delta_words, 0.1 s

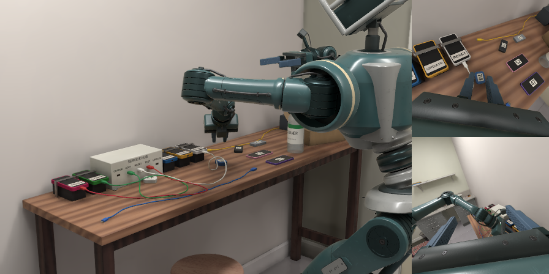R 219 228 1850, -91 7 -42, -42 5 91, 110. L 45 493 1892, -4 72 70, 100 -1 7, 26. Base. Camera 599, 0 25 97, 100 0 0

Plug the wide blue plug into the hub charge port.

L right 18 down 3 near 16 cw 9 tipright 1
